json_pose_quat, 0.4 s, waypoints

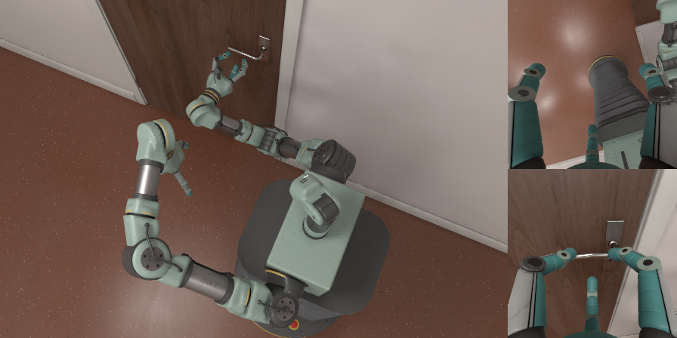R 486 -494 1038, -9 -99 -9, -86 12 -50, 55, tips 0 -35 147, 31 17 146, -31 17 146. L 453 -8 1211, 0 0 -100, 0 -100 0, 142, tips 0 82 147, 71 -41 147, -71 -41 147. Camera 66 294 2475, 13 -30 -95, -92 -40 0
{"right": {"position": [0.486, -0.494, 1.038], "rotation": [0.364, 0.339, -0.655, 0.568], "gripper": 0.055, "thumb": [0.000, -0.035, 0.147], "index": [0.031, 0.017, 0.146], "middle": [-0.031, 0.017, 0.146]}, "left": {"position": [0.453, -0.008, 1.211], "rotation": [0.000, -1.000, -0.001, 0.001], "gripper": 0.142, "thumb": [0.000, 0.082, 0.147], "index": [0.071, -0.041, 0.147], "middle": [-0.071, -0.041, 0.147]}}

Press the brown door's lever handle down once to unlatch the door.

{"right": {"position": [0.491, -0.538, 1.032], "rotation": [0.363, 0.340, -0.651, 0.574], "gripper": 0.028, "thumb": [0.000, -0.020, 0.147], "index": [0.020, 0.012, 0.146], "middle": [-0.020, 0.012, 0.146]}}
